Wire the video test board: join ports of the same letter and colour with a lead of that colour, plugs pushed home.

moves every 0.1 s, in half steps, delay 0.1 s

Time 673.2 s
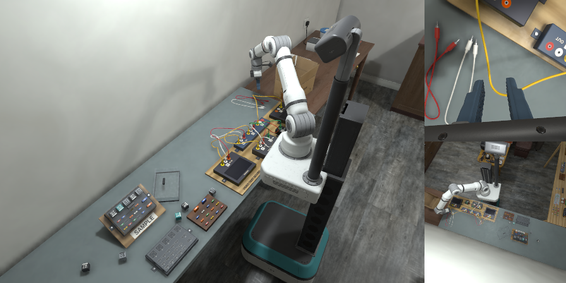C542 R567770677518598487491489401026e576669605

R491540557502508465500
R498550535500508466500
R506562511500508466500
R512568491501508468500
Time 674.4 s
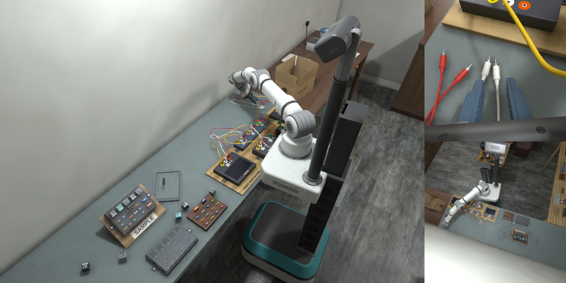C542 R569804682568571480472500404026e559719617

hold
hold
hold
R504506499500500500491
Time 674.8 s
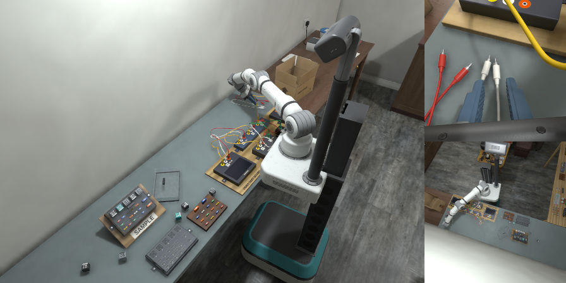C542 R569804682568571480473500404026e559721617

R509516497
R515528494
R519536493501502502500
R521536492
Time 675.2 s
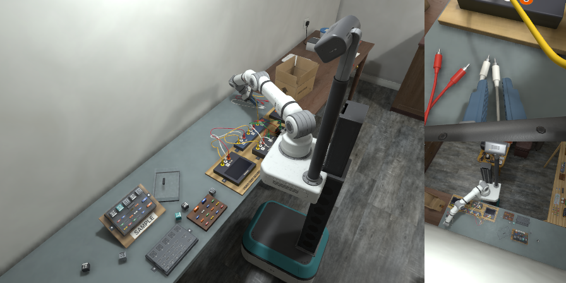C542 R572810681568571480472500404017e560722617

R521528492
R519516493
R519508493
R519504495
